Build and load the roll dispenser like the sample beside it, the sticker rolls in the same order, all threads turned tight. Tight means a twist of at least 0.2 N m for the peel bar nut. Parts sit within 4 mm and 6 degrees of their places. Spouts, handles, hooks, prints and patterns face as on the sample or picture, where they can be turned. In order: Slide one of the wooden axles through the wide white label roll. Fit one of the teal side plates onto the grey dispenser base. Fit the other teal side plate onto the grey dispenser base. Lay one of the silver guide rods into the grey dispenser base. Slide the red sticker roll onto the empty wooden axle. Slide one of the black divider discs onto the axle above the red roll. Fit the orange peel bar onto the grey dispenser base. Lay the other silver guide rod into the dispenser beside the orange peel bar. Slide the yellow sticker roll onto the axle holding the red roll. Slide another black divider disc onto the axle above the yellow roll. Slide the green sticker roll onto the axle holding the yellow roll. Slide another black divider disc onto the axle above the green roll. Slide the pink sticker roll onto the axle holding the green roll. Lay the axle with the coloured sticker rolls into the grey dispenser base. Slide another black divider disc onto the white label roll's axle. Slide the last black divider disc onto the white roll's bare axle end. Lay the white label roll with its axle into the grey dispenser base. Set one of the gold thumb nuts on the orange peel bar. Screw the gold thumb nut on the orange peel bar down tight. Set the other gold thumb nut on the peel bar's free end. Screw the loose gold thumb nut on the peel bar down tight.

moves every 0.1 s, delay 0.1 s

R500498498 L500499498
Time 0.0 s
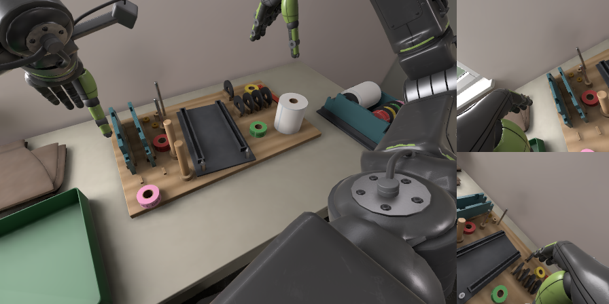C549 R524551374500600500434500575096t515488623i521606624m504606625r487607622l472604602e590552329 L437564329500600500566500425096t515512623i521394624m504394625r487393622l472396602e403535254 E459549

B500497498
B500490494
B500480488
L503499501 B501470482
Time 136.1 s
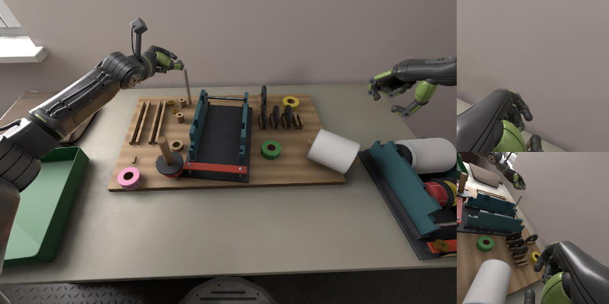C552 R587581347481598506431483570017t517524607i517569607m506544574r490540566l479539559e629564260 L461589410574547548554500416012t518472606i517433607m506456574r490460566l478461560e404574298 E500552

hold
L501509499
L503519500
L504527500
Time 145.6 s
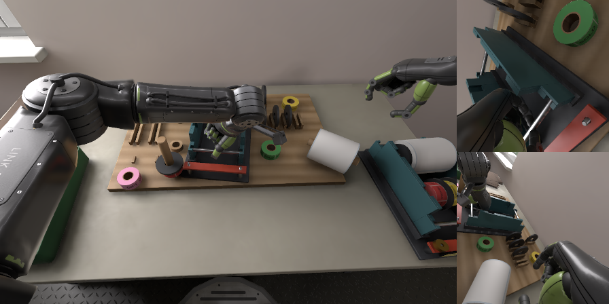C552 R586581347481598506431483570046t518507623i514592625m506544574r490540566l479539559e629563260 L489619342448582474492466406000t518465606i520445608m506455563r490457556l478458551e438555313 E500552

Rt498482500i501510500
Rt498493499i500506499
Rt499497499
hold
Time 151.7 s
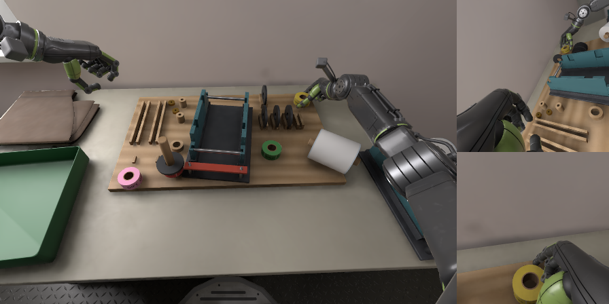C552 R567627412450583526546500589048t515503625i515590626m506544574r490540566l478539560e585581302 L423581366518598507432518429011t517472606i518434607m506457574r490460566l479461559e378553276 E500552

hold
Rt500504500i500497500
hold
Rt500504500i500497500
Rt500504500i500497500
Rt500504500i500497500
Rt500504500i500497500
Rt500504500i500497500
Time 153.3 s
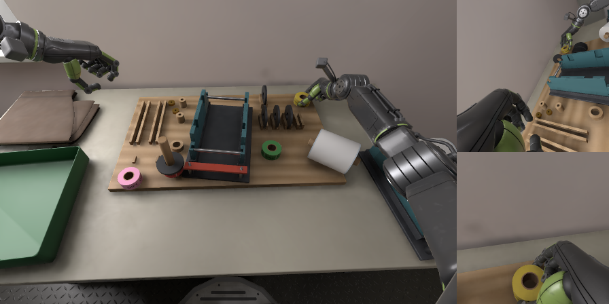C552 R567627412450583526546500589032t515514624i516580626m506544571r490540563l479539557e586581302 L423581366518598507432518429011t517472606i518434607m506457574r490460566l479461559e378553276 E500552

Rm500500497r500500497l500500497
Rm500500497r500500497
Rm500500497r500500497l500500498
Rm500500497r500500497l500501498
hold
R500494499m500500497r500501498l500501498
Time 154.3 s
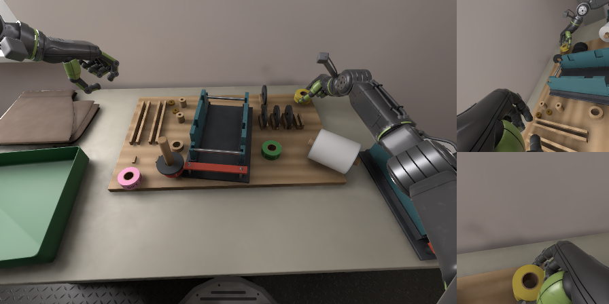C552 R567622412450583526546500589032t515514624i515580625m506544564r491541557l478541552e588580301 L423581366518598507432518429011t517472606i518434607m506457574r490460566l479461559e378553276 E500552

R469471475500498500500
R463472472t502521496r500502499
R462472471499498501500
R462472471499498501500
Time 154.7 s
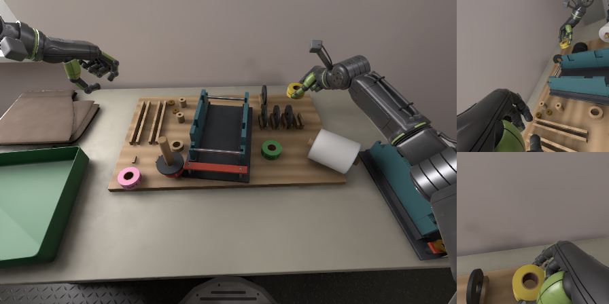C552 R554610403450583525545500589032t515514624i515580625m506545562r490542556l478542552e596579297 L423581366518598507432518429011t517472606i518434607m506457574r490460566l479461559e378553276 E500552

R461471471500498500500
R461471471500497500500
R461471472
R462472472500498500500e492493508
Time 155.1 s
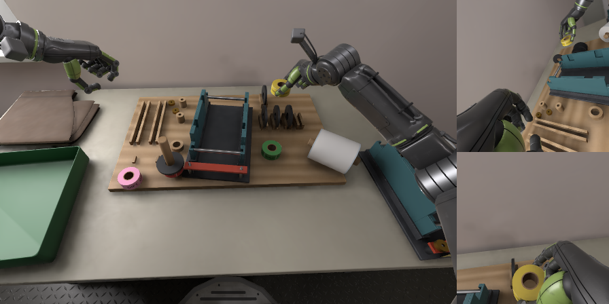C552 R536596389449583523542500591032t515514624i515580625m506545562r490543556l478542551e596579297 L423581366518598507432518429011t517472606i518434607m506457574r490460566l479461559e378553276 E500552

R461473471500498500500e490492510
R460476470499497500500e487493511
R459480469499497500500e483496511
R458485469e480498511
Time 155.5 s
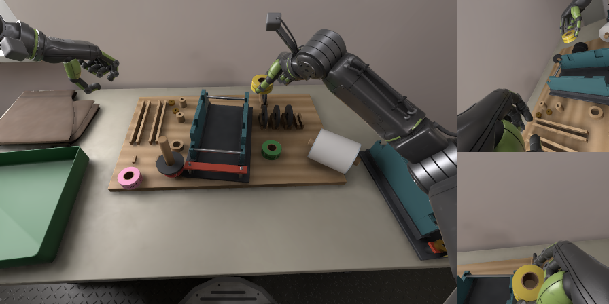C552 R521586378449583522540500592032t515514624i515580625m506545562r490543556l478542551e593576300 L423581366518598507432518429011t517472606i518434607m506457574r490460566l479461559e378553276 E500552

R457492468500498501500e477500511
R457498467500497501500
R457501467500497500500
R457504467
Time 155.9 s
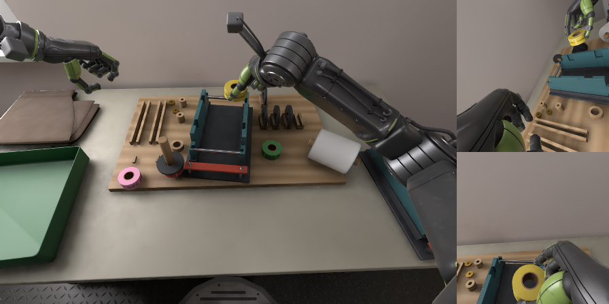C552 R500583362447583520536500593032t515514624i515580625m506545562r490543556l478542551e580577306 L423581366518598507432518429011t517472606i518434607m506457574r490460566l479461559e378553276 E500552

R457505467500498500500
R457505467500497500500e466503507
R457505467499497500500e464501506
R458505468500498500500e462502504
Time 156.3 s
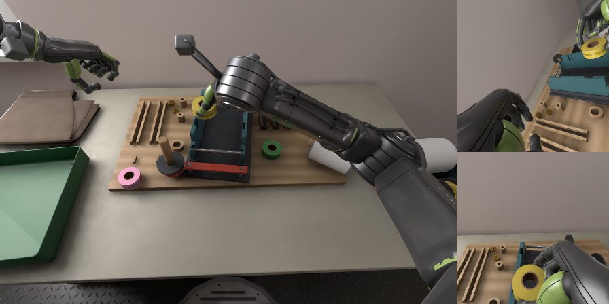C552 R483585350447583519534500594032t515514624i515580625m506545562r490543556l478542551e569579308 L423581366518598507432518429011t517472606i518434607m506457574r490460566l479461559e379553276 E500552

R458505468500498500500e460502502
R464504472500498500500
R474502480
R486501488
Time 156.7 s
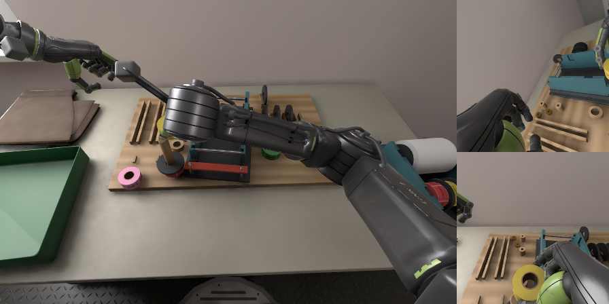C552 R464588335447583517531500595032t515514624i515579625m506545562r490543556l478542551e551580309 L423581366518598507432518429011t517472606i518434607m506457574r490460566l479461559e379553276 E500552

R495500495
hold
hold
hold
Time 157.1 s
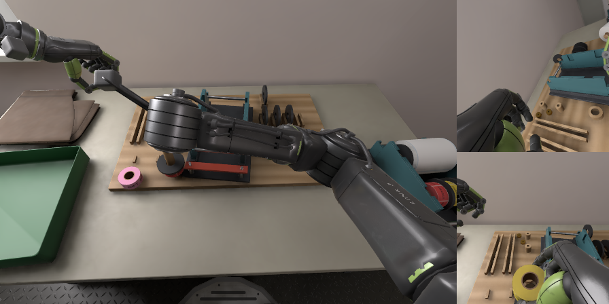C552 R461588334447583517531500595032t515514624i515579625m506545562r490543556l478542551e549580308 L423581366518598507432518429011t517472606i518434607m506457574r490460566l479461559e379553276 E500552

R501499500500499499500
R502500500499499499500
R502503500
R501507500
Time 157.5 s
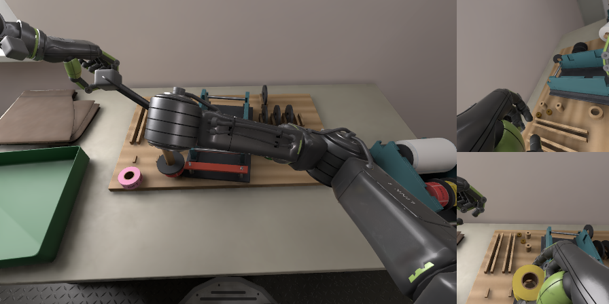C552 R461589334447584516530501595032t515514624i515579625m506545562r490543556l478542551e549580309 L423581366518598507432518429011t517472606i518434607m506457574r490460566l479461559e379553276 E500552

R501508499
R501509499
R501514499
R501521499e504508496
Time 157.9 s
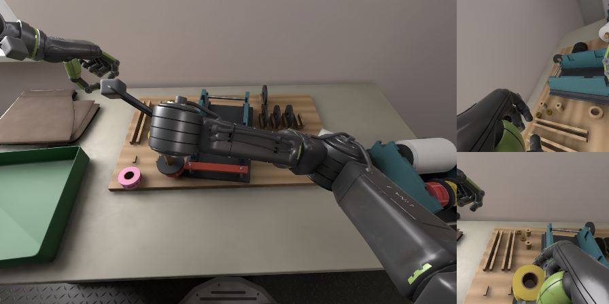C552 R461593334447584516530501595032t515514624i515579625m506545562r490543556l478542551e550582308 L423581366518598507432518429011t517472606i518434607m506457574r490460566l479461559e379553276 E500552

R501527499e506510495
R502529499
R502530499
R501527499
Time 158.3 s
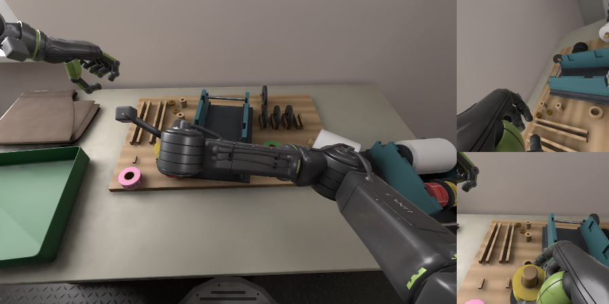C552 R461605334447584516530501595032t515514624i515579625m506545562r490543556l478542551e553587305 L423581366518598507432518429011t517472606i518434607m506457574r490460566l479461559e379553276 E500552

R501521498
R501514498
R501506499
R501502500500500499500
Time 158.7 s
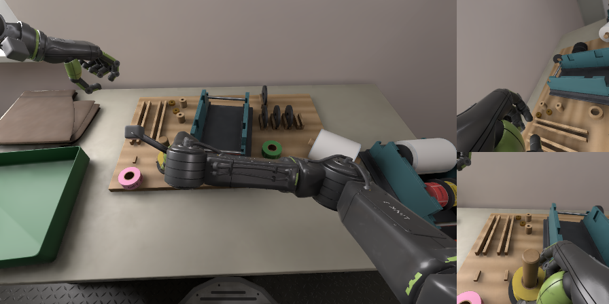C552 R461614334447583516530501595032t515514624i515579625m506545562r490543556l478542551e554592302 L423581366518598507432518429011t517472606i518434607m506457574r490460566l479461559e379553276 E500552

hold
R501499499
Rt501516498i501484498
Rt500505500i500495500
Rt500499500i500501500
Rt500497500i500503500
Rt500495500i500505500
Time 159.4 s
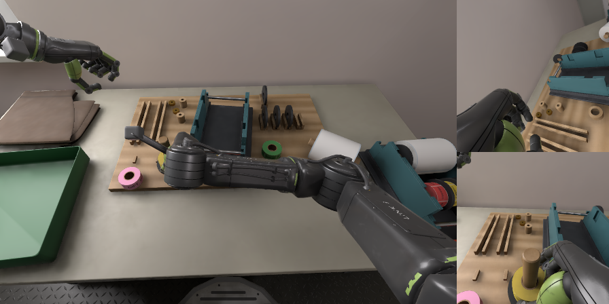C552 R461614334448584516530501595035t516512624i515581626m506545562r490543556l478542551e554592303 L423581366518598507432518429011t517472606i518434607m506457574r490460566l479461559e379553276 E500552

Rt500483500i500517500m500499505r500498503l500499501
Rm500499506r500498506l501497503
Rt500490499i500510499m500501507r500499504l500499504
Rt500497500m500500506r500500503l500499503
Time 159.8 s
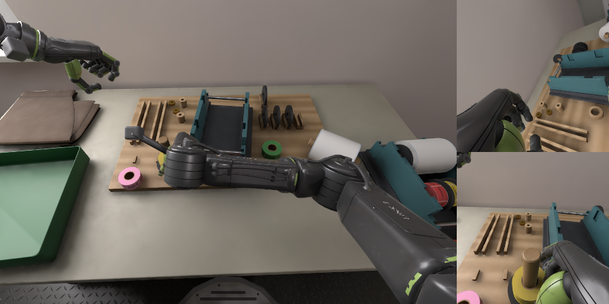C552 R461614334448584516530501595056t516499625i515596626m506544566r490541559l478540553e554592303 L423581366518598507432518429011t517472606i518434607m506457574r490460566l479461559e379553276 E500552

Rm500500505r500500502l500500502
R502497499m500499504l500500502
R506490497r500500502l501500502e504494504
R511480496r500500502
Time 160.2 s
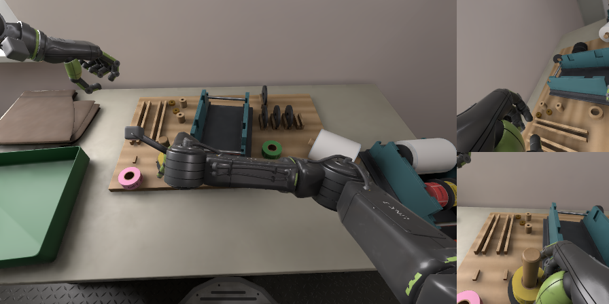C552 R461614334448584516530501595060t515496625i515598625m506544573r490541562l478539556e554592303 L423581366518598507432518429011t517472606i518434607m506457574r490460566l479461559e379553276 E500552

R515468496r500500502l501500502
R518461498r500500502l500500502
R529468509500498499500e523483507
R539481521500495497500r500499501e539485504
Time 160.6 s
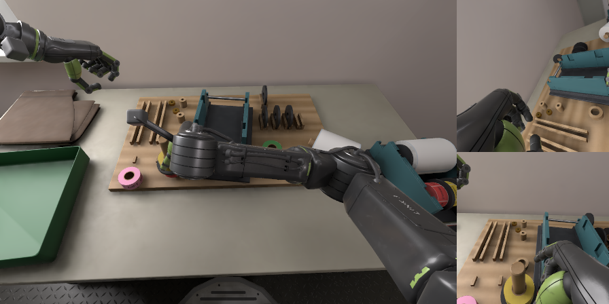C552 R467602333448584516530501595060t515496625i515598625m506543574r490541565l479539559e558587305 L423581366518598507432518429011t517472606i518434607m506457574r490460566l479461559e379553276 E500552

R546491528500494497500e546489498
R547497528499494497500e546490494
R547498528499495497500
R546498528500495496500
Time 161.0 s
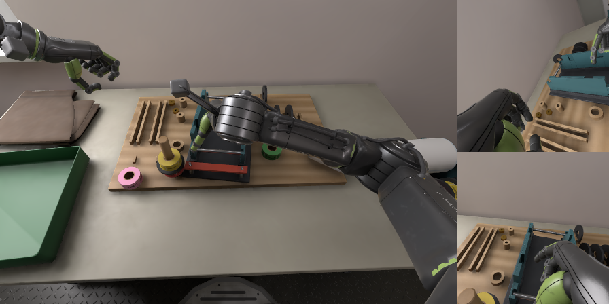C552 R488597345451587511521500598060t516496625i515598625m506543574r490540566l478539559e581581304 L423581366518598507432518429011t517472606i518434607m506457574r490460566l479461559e379553276 E500552

R546499528500494496500
R546499528500494497500
R547499528500495497500
R547499527500495497500e526486489
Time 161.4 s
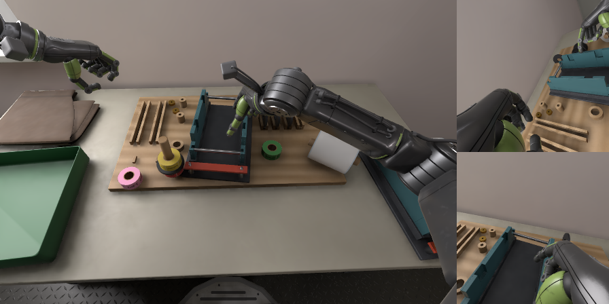C552 R505597356455589507514499599060t516496625i515598625m506543574r490540566l478539559e592578300 L423581366518598507432518429011t517472606i518434607m506457574r490460566l479461559e379553276 E500552

R546499528500495496500
R546501528500495496500
R546506527499494497500
R545510526500494497500
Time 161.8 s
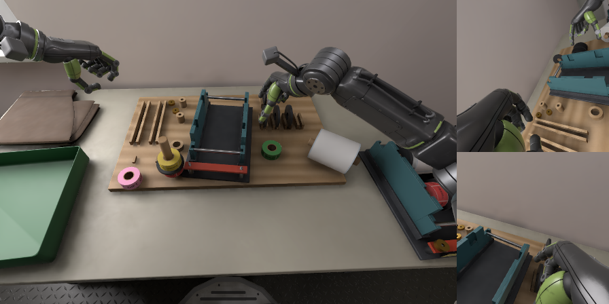C552 R527598370460592502505500600060t516496625i515598625m506543574r490540566l478539559e603572294 L423581366518598507432518429011t517472606i518434607m506457574r490460566l479461559e378553276 E500552

R542517525500495497500
R539521523500496497500
R530519518500497497500
R520513511500498498500
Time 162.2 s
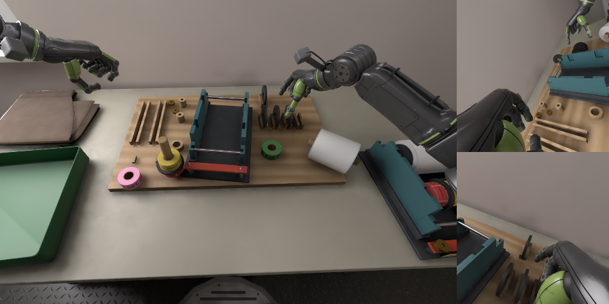C552 R545606381464593498497501600060t516496625i515598625m506543574r490540566l478539559e604573293 L423581366518598507432518429011t517472606i518434607m506457574r490460566l479461559e378553276 E500552

R510506505
hold
R500499499
hold
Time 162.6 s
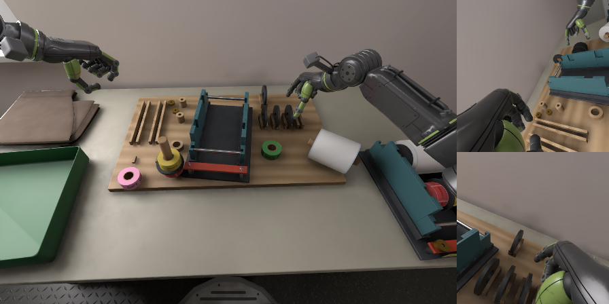C552 R548609384465594498496501600060t516496625i515598625m506543574r490540566l478539559e604574293 L423581366518598507432518429011t517472606i518434607m506457574r490460566l479461559e378553276 E500552

hold
hold
R500507499501499499500
R500516499
R501521499
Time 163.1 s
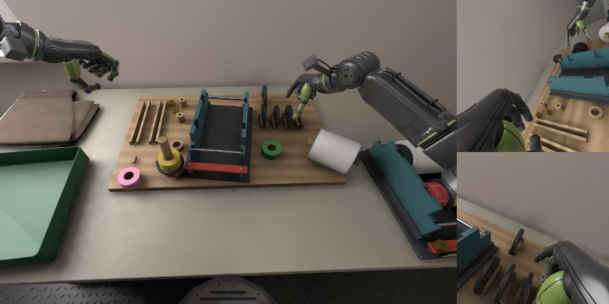C552 R548612384466594498495500600060t516496625i515598625m506543574r490540566l478539559e604574293 L423581366518598507432518429011t517472606i518434607m506457574r490460566l479461559e378553276 E500552

R501520499
R501516499
R501512499
R501506499
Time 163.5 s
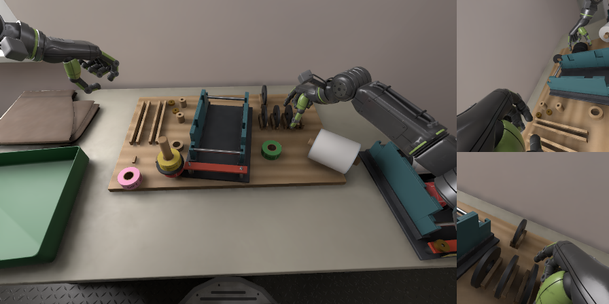C552 R548620384466594498495500600060t516496625i515598625m506543574r490540566l478539559e603578292 L423581366518598507432518429011t517472606i518434607m506457574r490460566l479461559e378553276 E500552

hold
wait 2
Rt500504499i500494500
hold
Rt500504500i500494500
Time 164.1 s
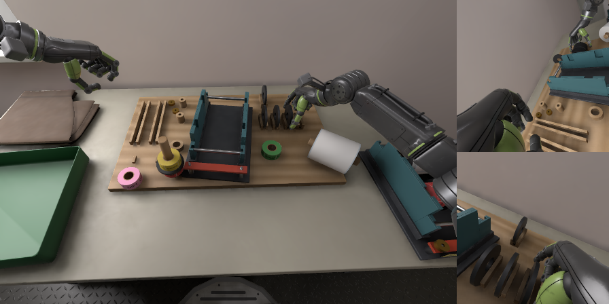C552 R548621384466594498495500600054t516499624i515593625m506543574r490540566l478539559e603579292 L423581366518598507432518429011t517472606i518434607m506457574r490460566l479461559e378553276 E500552

Rt500506500i500494500
Rt500507500i500494500
Ri500494500
Rt500501500i500497500
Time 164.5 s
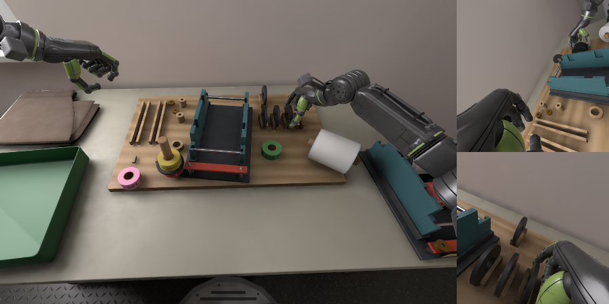C552 R548621384466594498495500600047t516504624i515588625m506543574r490540566l478539559e603579292 L423581366518598507432518429011t517472606i518434607m506457574r490460566l479461559e378553276 E500552

Rt500506501i500493501m500500499r500500499
Rt500512500i501488500m500500497r500500497l501500497
Rt500515500i501486500
Rm500500497r500500497
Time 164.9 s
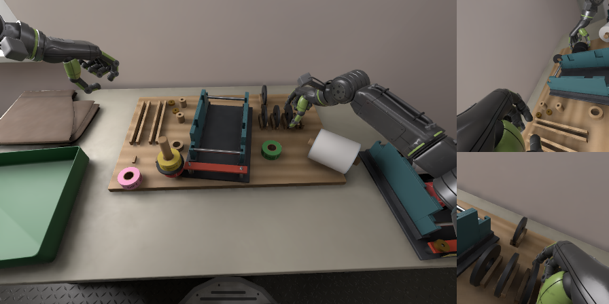C552 R548621384466594498495500600045t515505624i515587625m506544572r490540563l479539557e603579292 L423581366518598507432518429011t517472606i518434607m506457574r490460566l479461559e378553276 E500552

Ri500486500m500500497r500500497l501500498
Rm500500497l500500498
Rm500500497r500500497l500500498
Rm500500497r500500497l500500498
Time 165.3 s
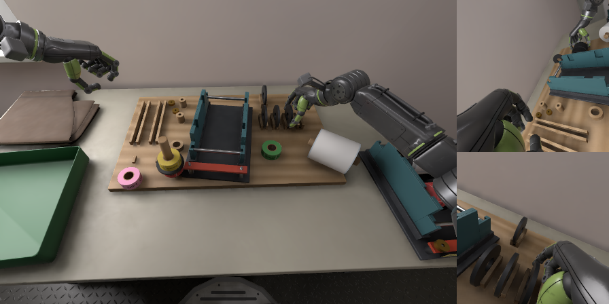C552 R549621384466594498495500600045t515505624i515587626m506544568r490540560l479540555e603579292 L423581366518598507432518429011t517472606i518434607m506457574r490460566l479461559e378553276 E500552

hold
R500495499m500500497r500501498l500501498
R500487499e502492502
R500478499
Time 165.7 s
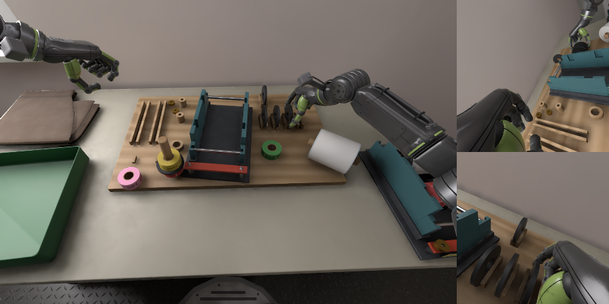C552 R548620383466594498495500600045t515505624i514587626m506544565r490540558l479540553e603578292 L423581366518598507432518429011t517472606i518434607m506457574r490460566l479461559e378553276 E500552

R499472498501499499500m500501498r499501499l500501499
R492467494503497497500
R481462488506494493500
R474459484509492490500r500501499l500501499
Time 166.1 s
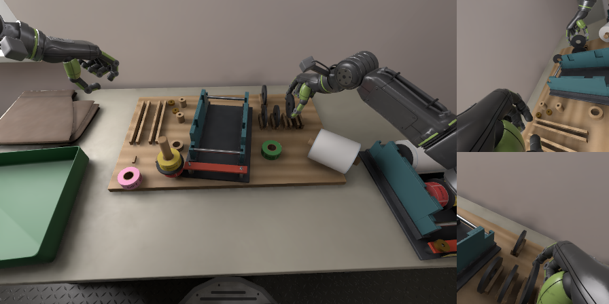C552 R545605381471596502491496599046t515505624i514587626m506545563r490541557l478541552e604572293 L423581366518598507432518429011t517472606i518434607m506457574r490460566l479461559e378553276 E500552

R471459483510490489500
R471464483510490489500
R471470482510490489500
R471477482510490489500e492488509
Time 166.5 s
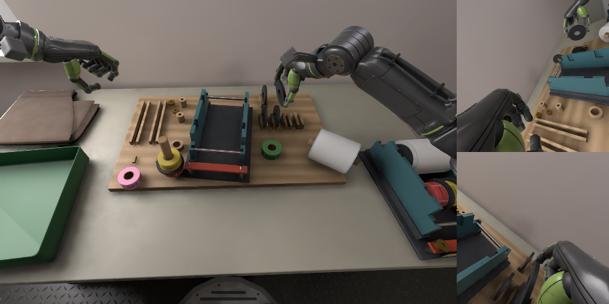C552 R533590374486598514475483595046t515505624i514587626m506545563r490542556l478542551e603567296 L423581366518598507432518429011t517472606i518434607m506457574r490460566l479461559e378553276 E500552

R472483482510490489500e491489509
R472488482510490489500
R472493482509490489500
R472496482509490489500
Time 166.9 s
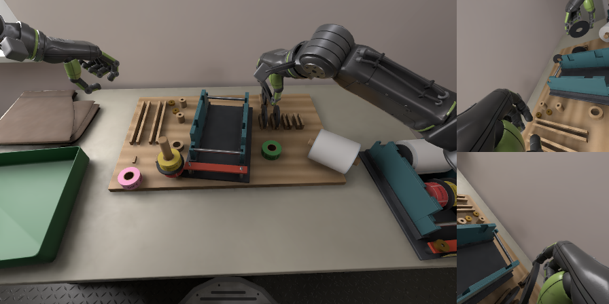C552 R521585367500596527457475587046t515505624i514587626m506545563r490542556l478542551e599563300 L423581366518598507432518429011t517472606i518434607m506457574r490460566l479461559e378553276 E500552

R472498482510490489500
R472499482510491489500
R472500482510491490500
R473500482510490490500
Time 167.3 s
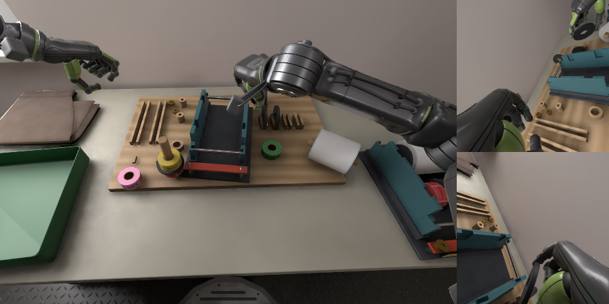C552 R509584360510590543441471576046t515505624i514587626m506545563r490542556l478542551e592563304 L423581366518598507432518429011t517472606i518434607m506457574r490460566l479461559e378553276 E500552

R473500482510490489500e482495510
R473500482510490489500
R472500482510490489500
R473500482510490489500
